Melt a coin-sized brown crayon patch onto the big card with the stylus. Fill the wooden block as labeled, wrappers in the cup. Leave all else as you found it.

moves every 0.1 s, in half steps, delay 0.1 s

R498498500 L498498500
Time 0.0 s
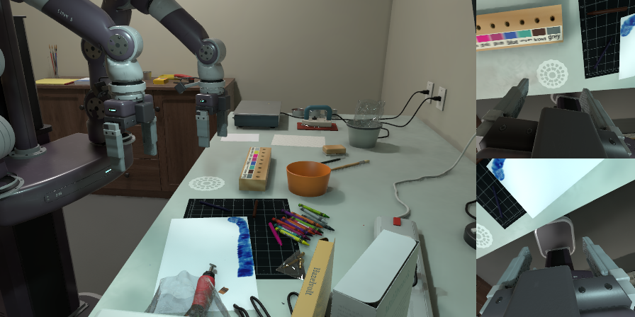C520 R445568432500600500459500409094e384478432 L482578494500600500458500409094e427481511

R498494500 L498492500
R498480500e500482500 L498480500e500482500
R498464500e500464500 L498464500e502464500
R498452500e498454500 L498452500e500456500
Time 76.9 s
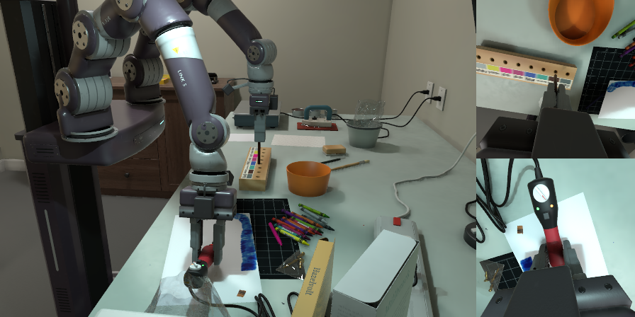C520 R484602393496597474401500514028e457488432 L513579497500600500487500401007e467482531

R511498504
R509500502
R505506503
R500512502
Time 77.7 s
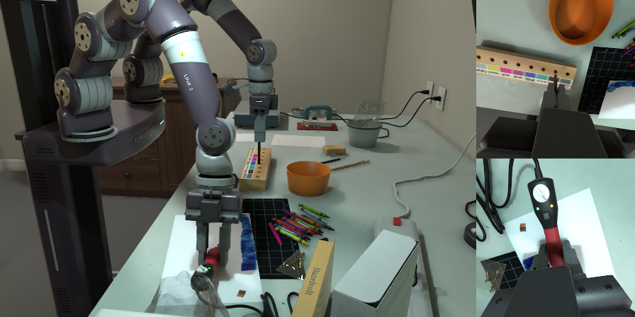C520 R487603394496597474401500514028e458490432 L514579497500600500487500401007e467482531

R499484502
hold
hold
hold
R493496504
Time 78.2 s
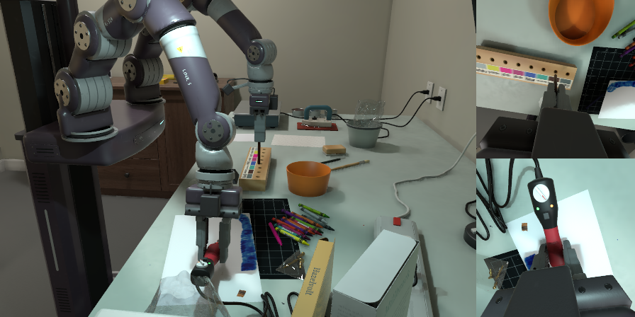C520 R487602394496597474401500514028e458489433 L513579497500600500487500401007e467482531

R489498505
R491506504
R495514503
R499512502
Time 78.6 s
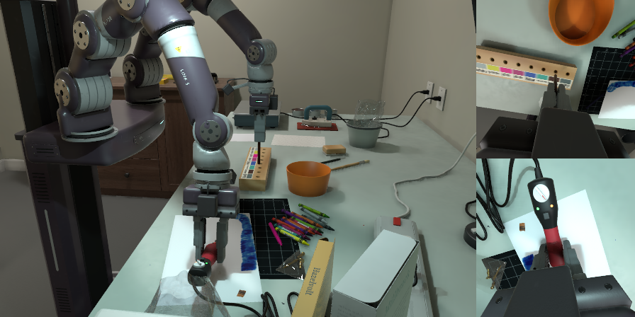C520 R485603394496597474401500514028e458489432 L513579497500600500487500401007e467482531

R500500502
R499486502
R498478500
R497484497
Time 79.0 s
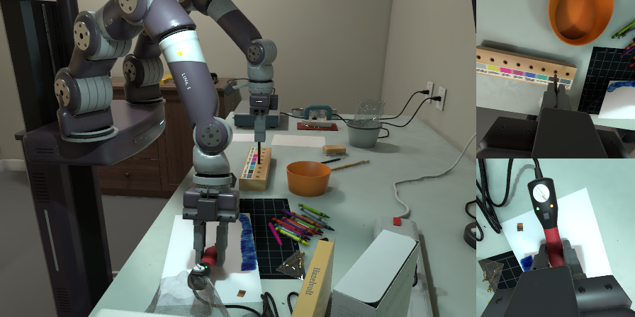C520 R485603394496597474401500514028e457488433 L514579497500600500487500401007e467481531

R494494491
R493498489
R494498491
R497506495
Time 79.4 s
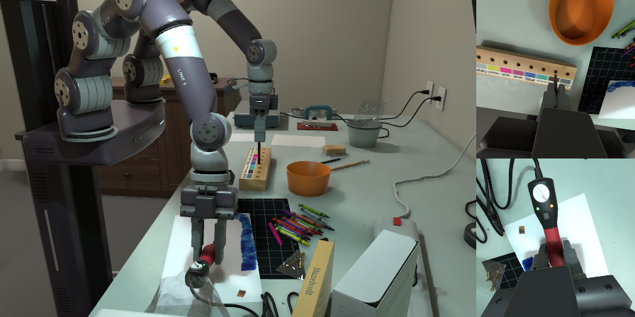C520 R485602392496597475401500514028e457488432 L513579497500600500487500401007e467482531

R498514499
R499510502
R499500502
R499486502
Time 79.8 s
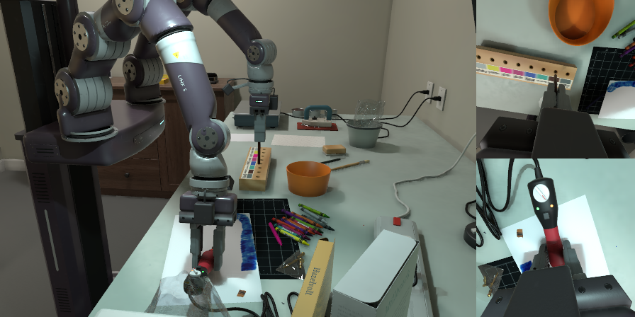C520 R484604391496597474401500514028e457490431 L514579497500600500487500401007e467482531

R500478500
R506484499
R508496498
R506508499
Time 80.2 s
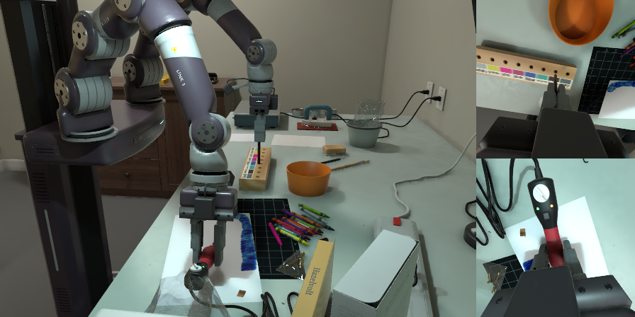C520 R485602391496597474401500514028e457489431 L513579497500600500487500401007e467482531

R502514500
R499510502
R499498502
R499486502
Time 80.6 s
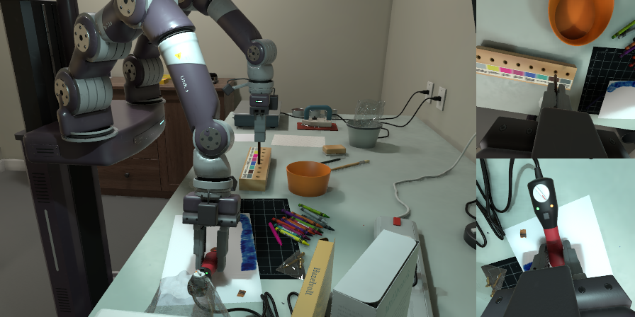C520 R486604391496597474401500514028e458491430 L514579497500600500487500401007e467481531

R498478499
R496478482
R492480465
R491480455
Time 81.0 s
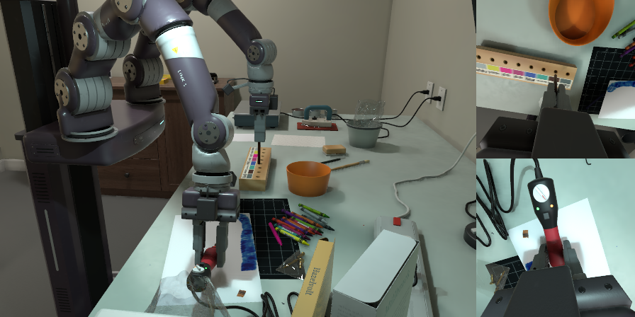C520 R486601389496597474401500514028e457489430 L513579497500600500487500401007e467482531

R491480455
R493486473
R496492493
hold
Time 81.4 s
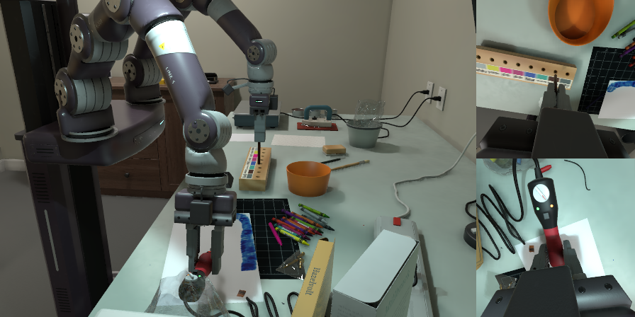C520 R484598380496597475401500514028e454489427 L513579497500600500487500401007e467482531

hold
hold
R497508495516500498500 L498512500
R496518491532502494500 L500524500
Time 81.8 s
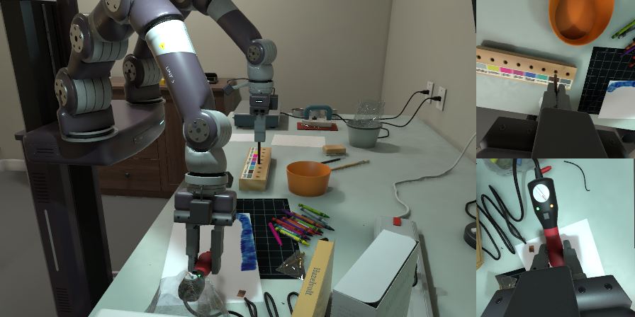C520 R484598380496597476401500514028e454490425 L514579497500600500487500401007e467482531

R497524488534500494500 L500524500
R498524490527500493500 L499520502
R499524496518500496500 L499514502
R500524500 L499510502
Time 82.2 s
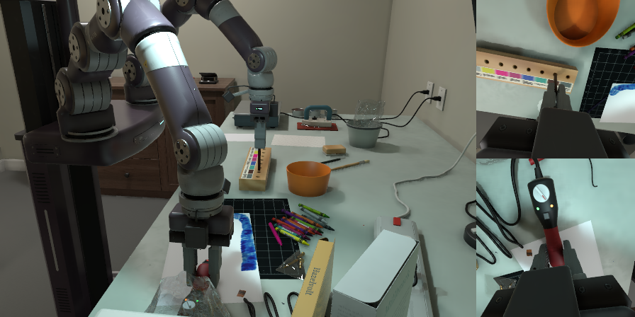C520 R484603378499600497401500515028e453496418 L514584497500600500487500401007e468484530

R498518500 L499508502
R499510502 L499508502
L499508502
hold
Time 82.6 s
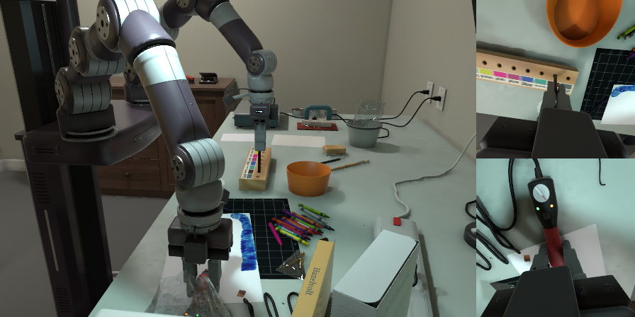C520 R484607378500600500401500514028e453500416 L514586497500600500487500401007e469485530

hold
hold
R498498500500500500516 L499506502
R498494500500500500517 L499516502
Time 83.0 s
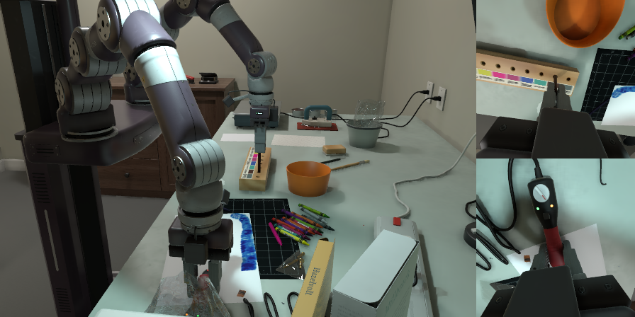C520 R484608378500600500401500514045e453500416 L514587497500600500487500401007e469486529

R499472502 L499518502
R500450508500500500507 L499516502500500500509
R504448536 L499508502
R509460564500500500508 L499498502
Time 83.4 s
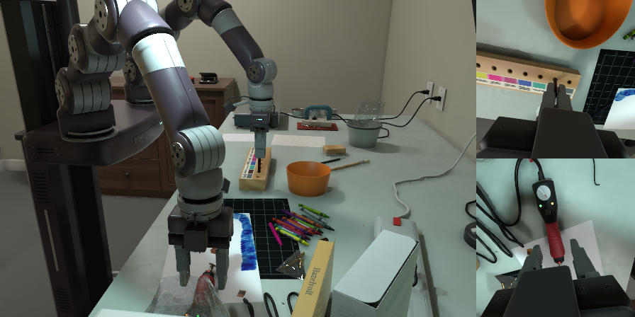C520 R484601379500600499401500514052e452496417 L514591497499600501487500401016e470487529

R512470586 L499480502
R514476591 L499462502
R508486560 L498454500
R501494522 L498458500
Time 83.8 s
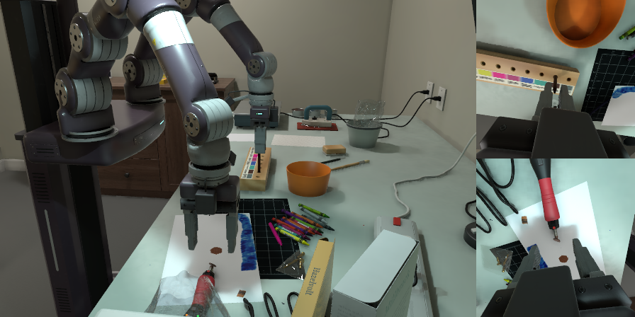C520 R487595397500600499401500514060e453486429 L514584497500600500487500401016e468484530

L498474500
L498490500
hold
hold
R493500473500500500485
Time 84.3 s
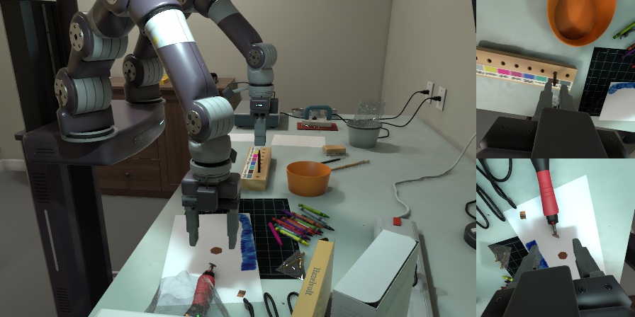C520 R487595397500600500401500514060e453486429 L514581497500600500487500401016e467483531

R488502443500500500470 L499498502
R488504431
R488504431500500500486
R488504431
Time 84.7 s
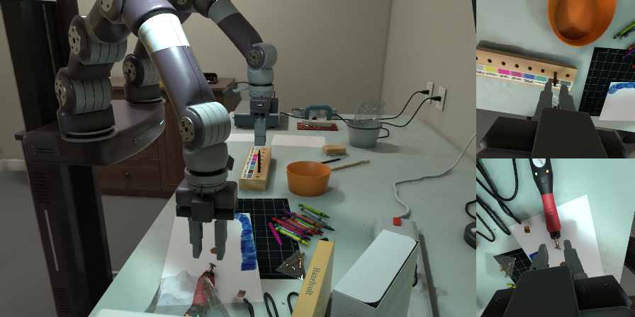C520 R485596387500600500401500514030e452490423 L514581497500600500487500401016e468483531

R488504431498500499484
R488504433
R489504437
R493510461
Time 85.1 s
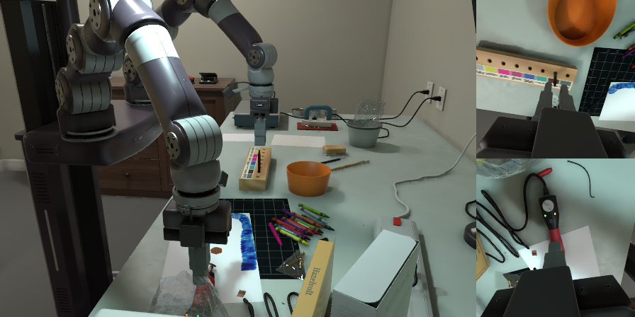C520 R483597370500600500401500514000e450499414 L514581497500600500487500401016e468483531

R496516484
R500518498
R498518500
R498510499
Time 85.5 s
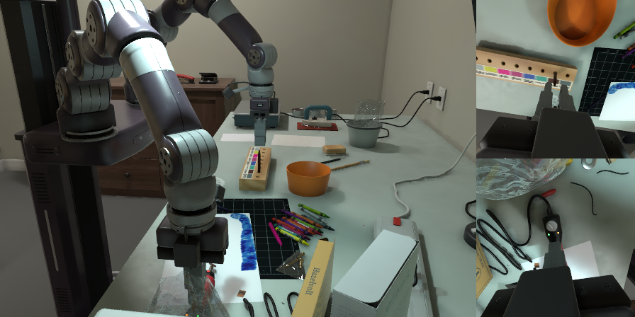C520 R482601366500600500401500514000e450502412 L514581497500600500487500401016e468483531

R497508495
R496508493
R497504495502500500514
R498492500502500500507
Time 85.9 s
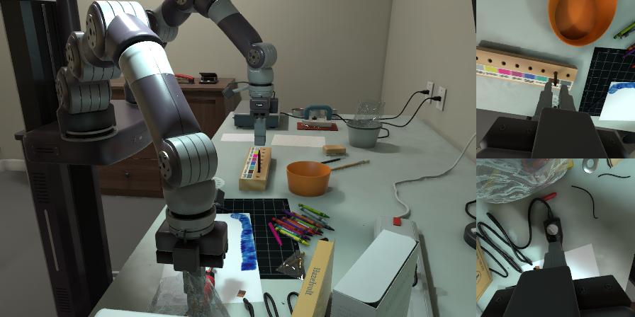C520 R482601364500600499401500514000e450503411 L514581497500600500487500401016e468483531

R499476502500500500540
R500460516500500500540
R500456527500500500540
R501472520500500500515
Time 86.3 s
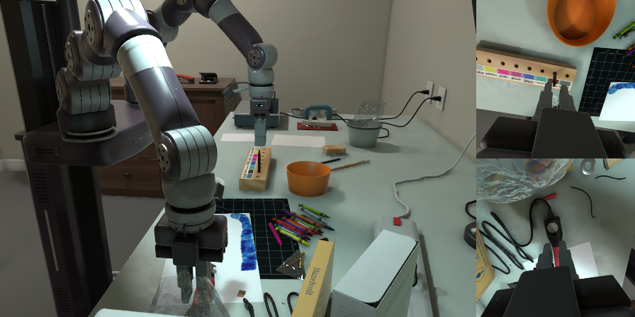C520 R482596366500600500401500514040e449498414 L514581497500600500487500401016e467483531

R500490508
hold
hold
R499496502
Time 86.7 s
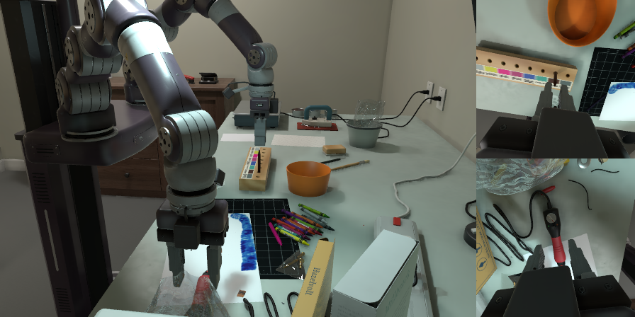C520 R482594367500600500401500514045e449497414 L514581497500600500487500401016e468483531

hold
hold
hold
R494498545500486500500
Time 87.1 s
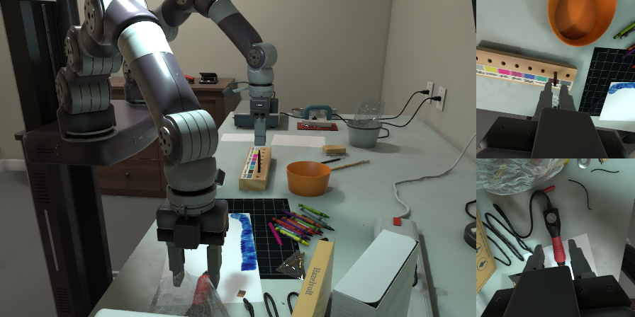C520 R482594368500600500401500514045e449497414 L514581497500600500487500401016e468483531

R488500589500472500503
R486498606500468500500
R484498607500466500504
R486498606500464500500
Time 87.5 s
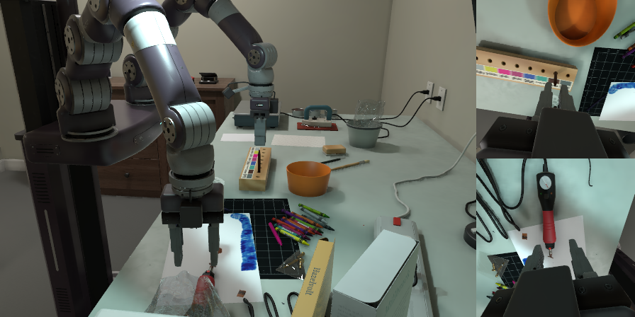C520 R480594388500600499400500492050e449486424 L514581497500600500487500401016e468483531

R486500606502466500500
R486500606502466501500e507466546 Le500504500
R486500606502466501503
R486500606502466500500
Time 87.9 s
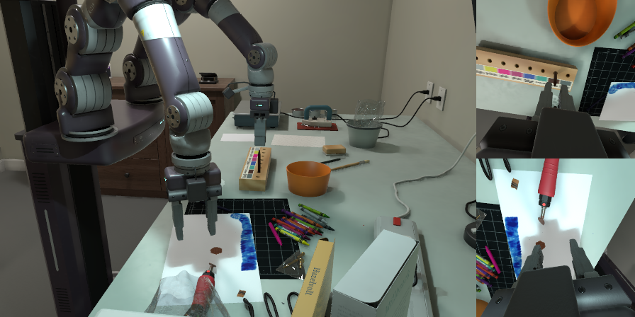C520 R478595410500600500406500467053e449479435 L514581497500600500487500401016e467483531

R484500607502466500500
R484500607500466502500
R486500604500466500503
R486500606502466500500
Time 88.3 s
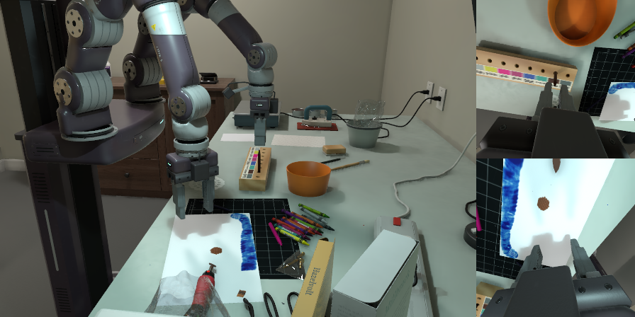C520 R475595430500600499415499447056e450475444 L514581497500600500487500401016e467483531

R486500606502466500500
R486500606502466500500
R486500604502466501504
R486500606502464501500
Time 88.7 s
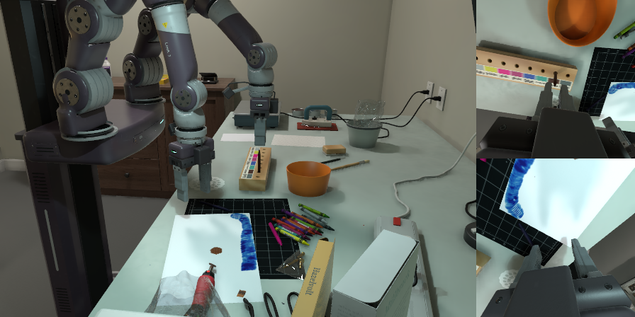C520 R473596452500600499432499427060e451472457 L514581497500600500487500401016e467483531

R486500598502468500500
R490500562504480499500
R495500524
hold
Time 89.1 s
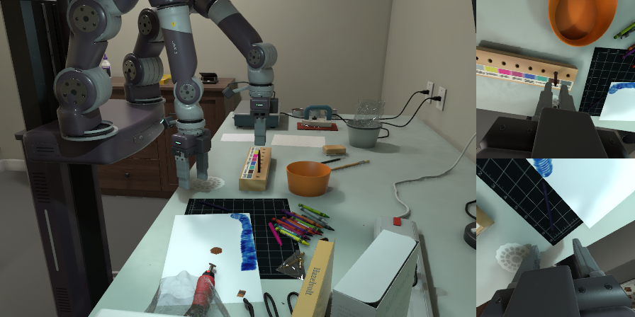C520 R471596468500600499447500416060e451472469 L514581497500600500487500401016e467483531

hold
R499498502500500500500
hold
R502508500500500500484
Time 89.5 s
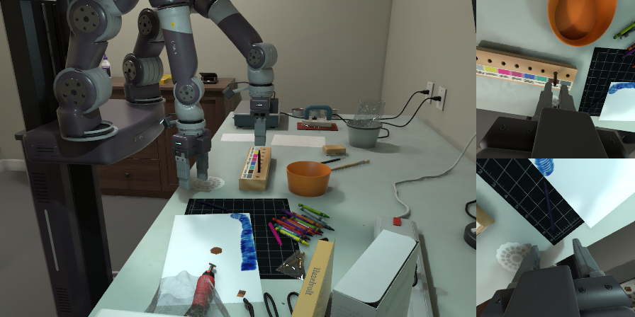C520 R471596468500600500447500415060e451472469 L514581497500600500487500401016e467483531

R509524496500502500500
R515536494500502500477
R515538494
R509532496
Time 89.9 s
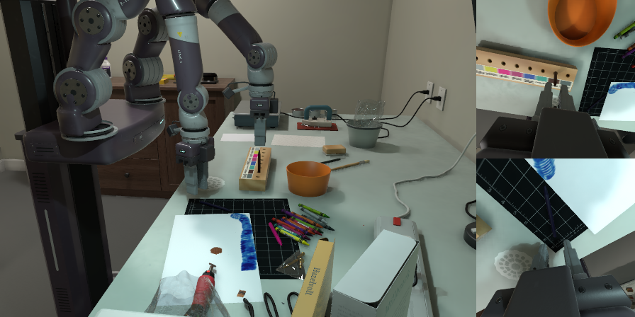C520 R473602467500600500446500416030e456476468 L514581497500600500487500401016e467483531

R503524497
R500520500
R498518500
R498514500
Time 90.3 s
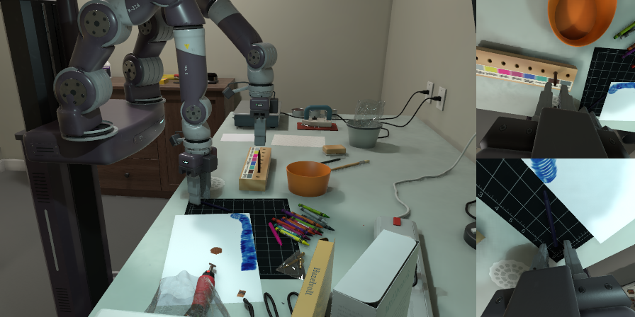C520 R474608466500600500446500416030e462481467 L514581497500600500487500401016e467483531

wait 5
R498500500
hold
hold
R498500500500502500477
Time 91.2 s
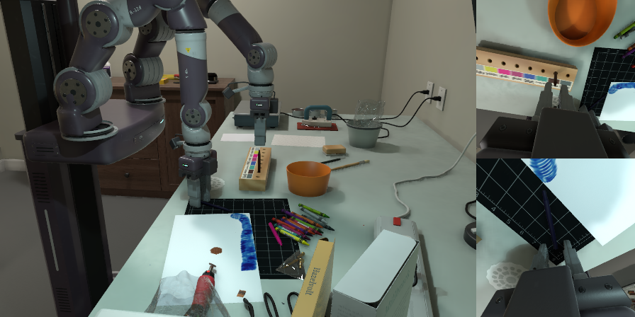C520 R474609466500600500446500416030e463483467 L514581497500600500487500401016e467483531

hold
R498500500500500500500
hold
hold
R499500502500500500497
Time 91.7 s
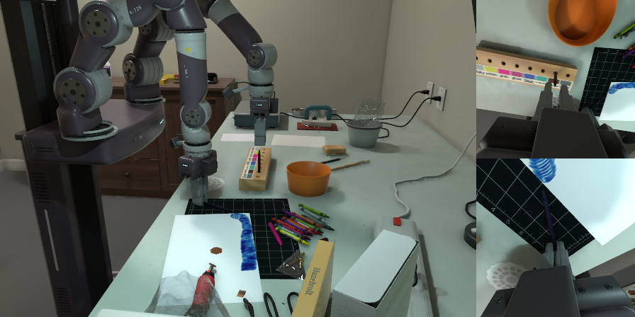C520 R474609466500600500445500416007e463483467 L514581497500600500487500401016e467483531

hold
hold
R499478502
R499458502500498500500
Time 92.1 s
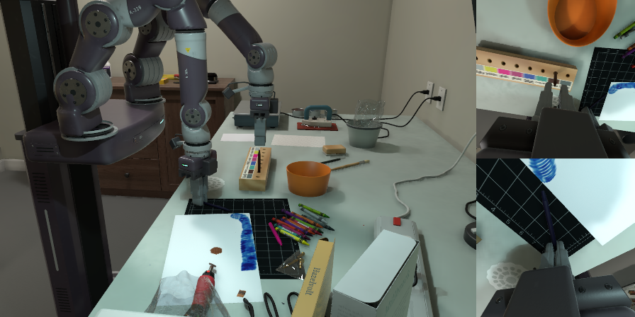C520 R474608466500600500445500416006e462481467 L514581497500600500487500401016e467483531

R502460501504490499500
R505472505508480498500
R508482508512472497500
R508490508514468497500
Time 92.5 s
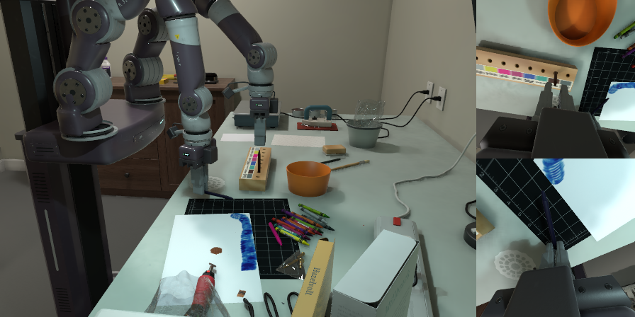C520 R476601467501600505457505410006e455477466 L514581497500600500487500401016e467483531

R508494508513466495500
R508496508513464495500
R508496508513466493500
R508496508513466493500
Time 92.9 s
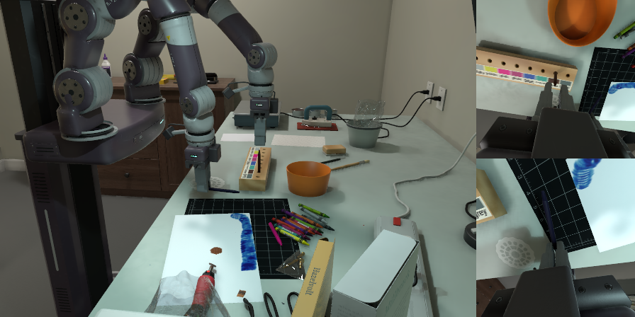C520 R477600469502599514479515403006e452478464 L514581497500600500487500401016e467483531

R508494508512466491500
R508494508512468491500
R508496508512468491500
R508496508512468489500
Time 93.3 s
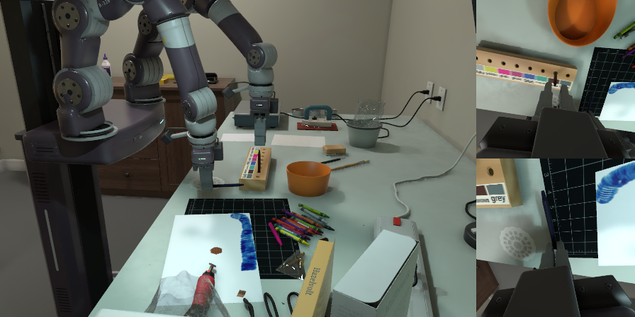C520 R480600470504597525508525404006e450481462 L514581497500600500487500401016e467483531

R508494508512468489500
R508494506511468487500
R508496508511468487500
R508496508511470487500
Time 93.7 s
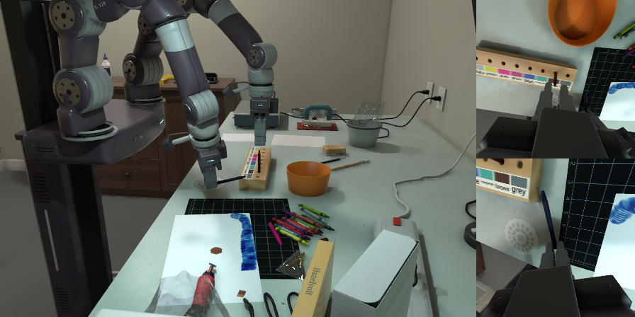C520 R482599472505594534530531410006e449482460 L514581497500600500487500401016e467483531

R508494508511470485500
R508494508510470483500 L497498503498500500503
R506494507510470483500 L484492504484500502500
R508494508510470483500 L470484505470500505506
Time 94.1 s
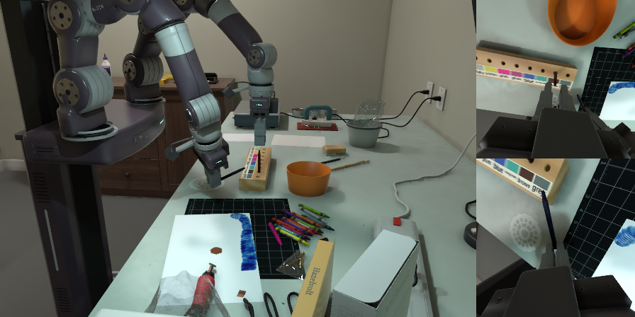C520 R484598473506590542553533422006e448485458 L513581497499600498487498401016e467483531

R508494508510470483500 L465480508464500504500
R508494508512470483500 L465478510462500505509
R508494508512472481500 L467478508464502504500
R508494508509472479500 L467478508465502506500
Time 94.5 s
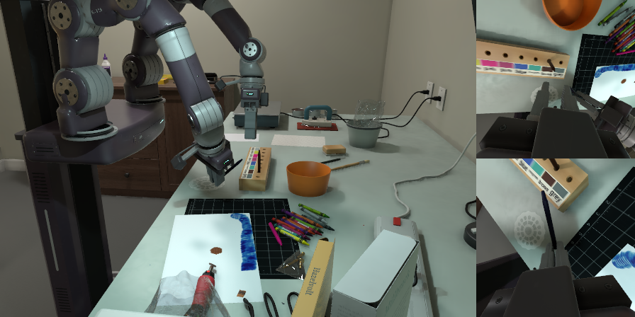C520 R486597475507585552573531439006e449488456 L507577498497596473487473405025e463476540

R508494506509474479500 L467478508463500507500
R508494506511474479500 L467476508462500505505
R508494508511474479500e512512489 L465476508462500505500
R508494508509474477500 L466478506462500505500e493496530
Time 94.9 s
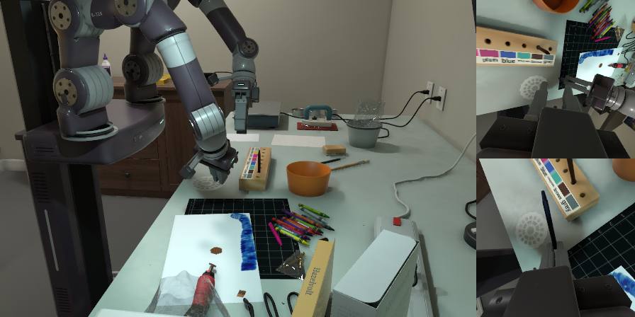C520 R488596476508580560588522458006e449491455 L500572500493585448488448415030e459473548

R508494508509474477500 L469486501466500504500e503500520
R508494506511474477500 L476496495474500504500
R508496506511476477500 L484516485484502504500
R508494506508478475500e512512489 L491528478492502502503
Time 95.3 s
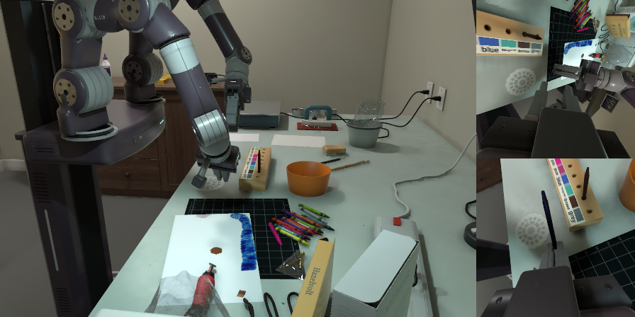C520 R490595478509574567597508478006e451493453 L494571500491572431491431429030e458473553

R505496503506486484500e510504491 L494520485
L495506495
L496500501
hold
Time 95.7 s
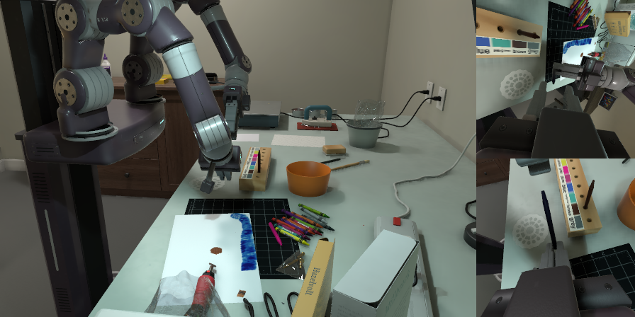C520 R491595478510570570599500487006e453495451 L493575497490571430490429430033e461477551

hold
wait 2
L498498500
L498498499
hold
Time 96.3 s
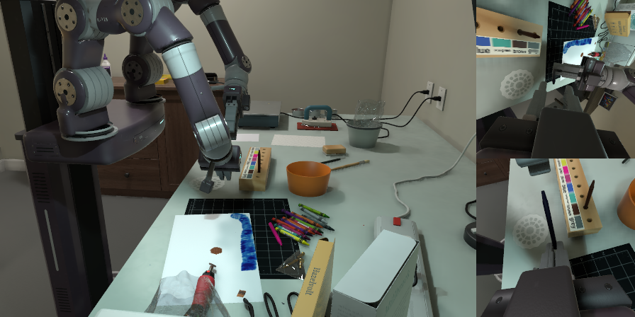C520 R491595478510570570599500487006e453495451 L493575497490571430490429430033e461477551

hold
hold
L497514488500500500494
L496530474500500500489
L495536470
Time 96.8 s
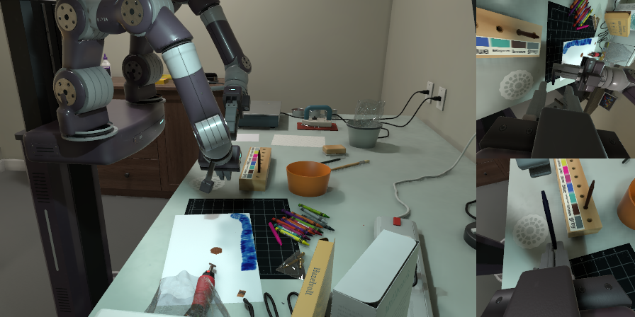C520 R491595478510570570599500486006e453495451 L493576496490571430490429430031e462477550

L495534472
L494522485500498498500
hold
L498498500
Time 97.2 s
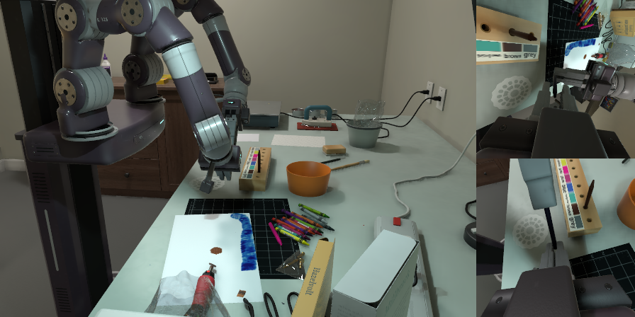C520 R491595478510570570599500486006e453495451 L492583490491571430491429430022e464482546

L498498500500500500485
hold
hold
hold
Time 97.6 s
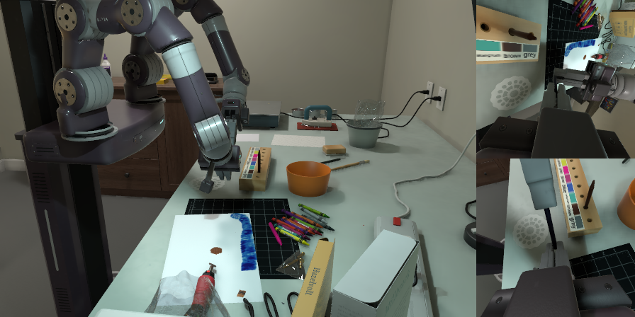C520 R491595478509570570599500487006e453495451 L492583490491571430491430430007e464482546

R499498502500500500518
hold
hold
R498498500
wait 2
R498498499500500500506 L499496504
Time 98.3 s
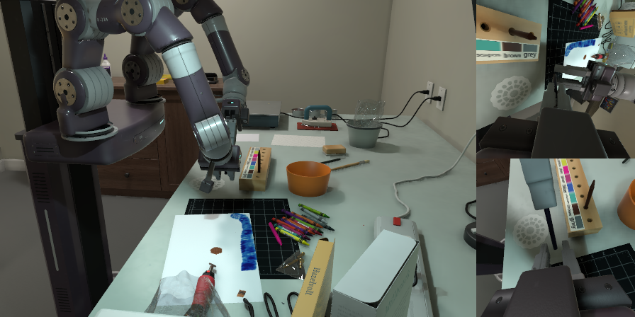C520 R491595478509570570599500487024e453495451 L492583490491571430491430430007e464482546

R496494484499502502500 L504486516502500500500
R496490468499504504500 L508478527506500499500
R501492469496512511500 L516484531516500498500
R505496478494520520500 L524494531526500498500
